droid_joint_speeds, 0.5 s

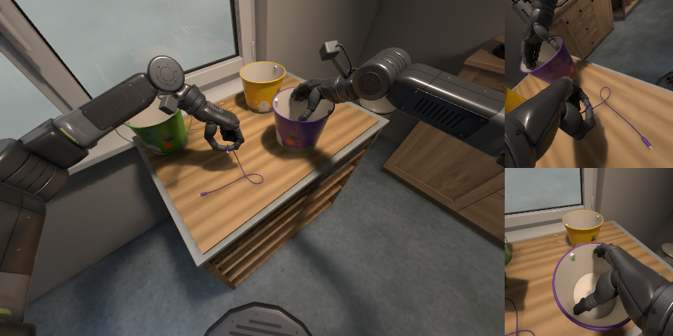R joints 109 31 -86 80 83 -46 58, 695 -30 141, -5 57 -82, 100 9 1, 96, tips 13 -13 121, 20 122 113, 4 120 115, -12 123 110, -28 117 92. L joints 100 43 -74 84 113 -75 -31, 566 145 95, -21 -5 -98, -29 96 1, 0, tips 18 -37 106, 19 -54 108, 7 -45 63, -10 -43 56, -22 -42 51. Torso joints 105. Base. Head 9 34. Camera 231 13 459, 61 12 -78, 14 -99 -4

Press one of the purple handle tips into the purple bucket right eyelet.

[0.01, 0.01, -0.09, 0.57, -0.59, -0.10, 0.88, 0.00, 0.000, 0.000, 0.000, 0.000, 0.000, 0.000, 0.000, 0.000, 0.000, 0.000, 0.000, 0.000, 0.000, 0.000, 0.000, 0.19, -0.08, -0.13, -0.01, -0.56, 0.35, 1.18, 1.00, 0.000, 0.000, 0.000, 0.000, 0.000, 0.000, 0.000, 0.000, 0.000, 0.000, 0.000, 0.000, 0.000, 0.000, 0.000, 0.002, 0.000, 0.000, 0.000, 0.00, 0.00]
